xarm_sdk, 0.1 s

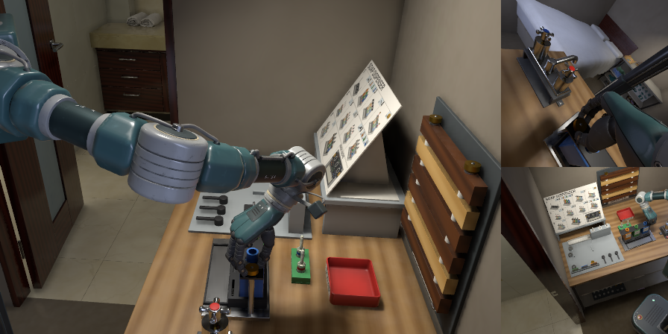R 454 -351 140, 0 0 -100, -100 6 0, 22, tips 15 28 125, 24 66 126, 6 63 125, -9 40 66, -21 39 59. Base. Camera 125 -987 750, 40 79 -47, 90 -44 2
arm.set_servo_cartesian([453.9, -350.9, 140.4, 179.8, 0.2, -93.2])
arm.set_gripper_position(191)
arm.move_thumb(14.6, 28.0, 124.7)
arm.move_index(23.8, 66.2, 125.7)
arm.move_middle(6.3, 62.8, 125.2)
arm.move_ring(-9.5, 39.8, 65.6)
arm.move_little(-21.2, 39.0, 59.4)
base.move(0.0, 0.0, 0.0)

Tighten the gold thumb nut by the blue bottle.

arm.set_servo_cartesian([453.9, -351.0, 139.6, 180.0, 0.1, -99.8])
arm.set_gripper_position(34)
arm.move_thumb(17.1, 46.9, 118.1)
arm.move_index(22.4, 53.1, 121.7)
arm.move_middle(5.8, 54.8, 121.2)
arm.move_ring(-9.5, 39.8, 63.1)
arm.move_little(-20.7, 39.0, 56.9)
base.move(0.0, -0.1, 0.0)
